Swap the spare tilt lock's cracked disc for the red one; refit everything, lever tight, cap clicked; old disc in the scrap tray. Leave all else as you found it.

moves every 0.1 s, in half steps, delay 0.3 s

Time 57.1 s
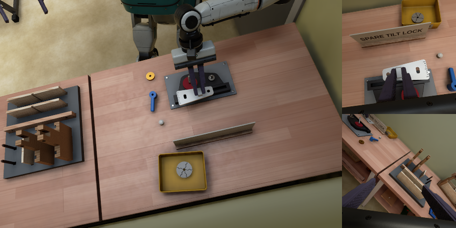C568 R343659414531554422429458443128e330690498 L499691344508590458402500481015e562642400

L508514543e515498517
L503530519
L501524506
L501510502
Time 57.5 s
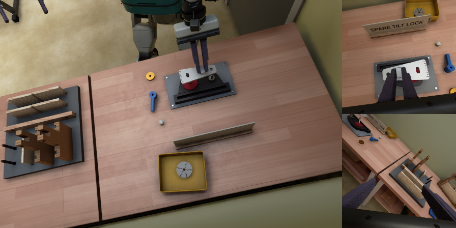C568 R343658414531554422429458443128e330690498 L502684360508590458402500481015e568639406

hold
hold
L500502500
L500508500
L500514500
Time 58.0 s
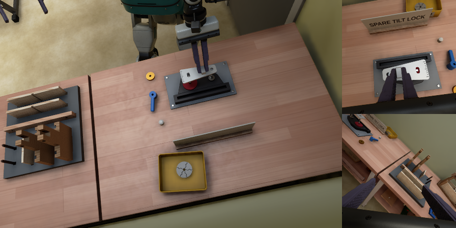C568 R343658414531554422429458443128e330690498 L503688361508591459402500481015e569640407

L500516500
L500510500
L500504500
hold
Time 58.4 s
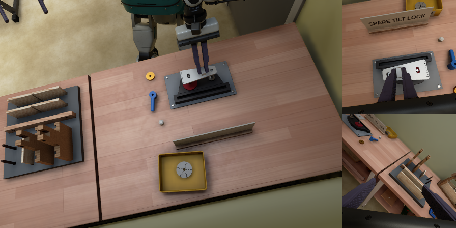C568 R343658414531554422429458443128e330690498 L503690361508591458402500481015e569640407

hold
L500512500
L500526500
L500534500
L500534500
